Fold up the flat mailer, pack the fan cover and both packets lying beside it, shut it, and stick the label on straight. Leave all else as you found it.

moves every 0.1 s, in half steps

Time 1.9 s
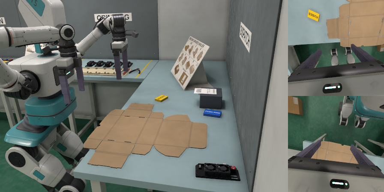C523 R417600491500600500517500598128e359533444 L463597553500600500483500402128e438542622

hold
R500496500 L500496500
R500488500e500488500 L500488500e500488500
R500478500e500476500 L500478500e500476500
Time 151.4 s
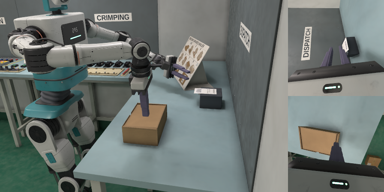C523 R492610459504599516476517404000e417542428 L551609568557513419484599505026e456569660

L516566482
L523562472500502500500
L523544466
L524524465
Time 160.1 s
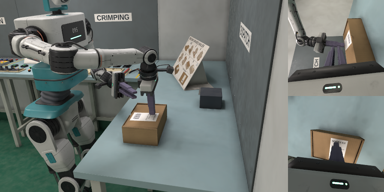C523 R497621486505599517476517404000e429546438 L481604507557504418488599497012e417614632

R460510511 L552424567483500489500
R482526504 L542442554487500490500
R494528500 L522470529
R497518500 L507492507
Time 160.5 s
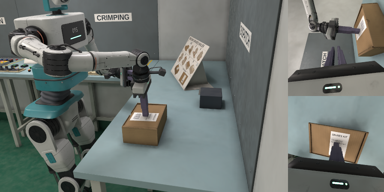C523 R491624488505598517476517404000e426548436 L490592518557493418495599488012e421610641

R500512500
R499508501
R496492501
R486478503
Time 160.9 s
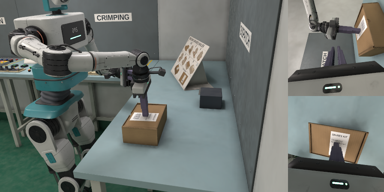C523 R491624488505599516476517404000e426547436 L490592518557493418495599488012e420610640

R462478509 L500500500499500499500
R448492512
R463512508
R484526504
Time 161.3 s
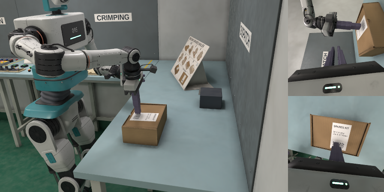C523 R483622490505598517476517404000e421547432 L490592518557492418495599487012e420610640

R494526503
R499518501
hold
R500508500
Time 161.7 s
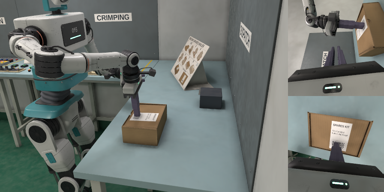C523 R482625490505598517476517404000e421548432 L490592518557492418495599487012e420610640

R500494500
R500484500
R501484501
hold
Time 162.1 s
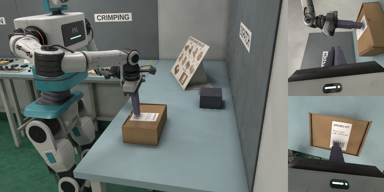C523 R482623490505599517476517404000e421547432 L490592518557492418495599487012e420610640

hold
R506470483500500500540 L500500500500500500528
R512438461500500500540e490466490
R519434437500500500540
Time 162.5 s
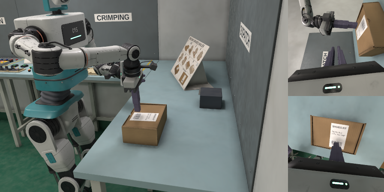C523 R483616486505598517476517404000e420543430 L490592518557492418495599487012e420610640

R525446420500500500540
R528458411500500500540
R526468413499500501530
R525476425
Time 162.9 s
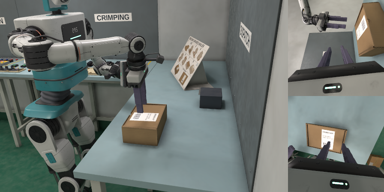C523 R489606467504598517476517404050e417540428 L490592518557492418495599487040e420610640

R520482441500500500500
R512492466
R503498489
hold
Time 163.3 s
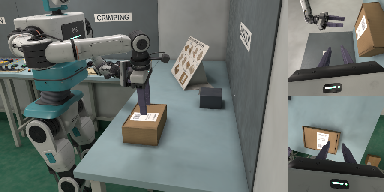C523 R492603459504598517476518405050e417539428 L490592518557492418495599487040e420610640

hold
hold
hold
hold
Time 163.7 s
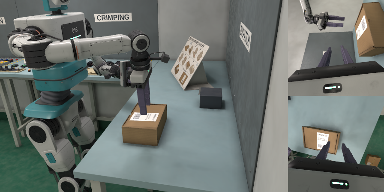C523 R492603459504598517476517404050e417539428 L490592518557492418495599487040e420610640

hold
hold
hold
hold
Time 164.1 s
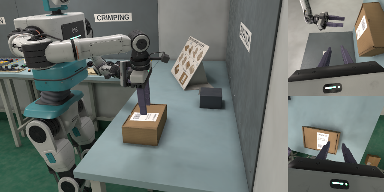C523 R492603459504598517476517404050e417539428 L490592518557492418495599487040e420610640

done
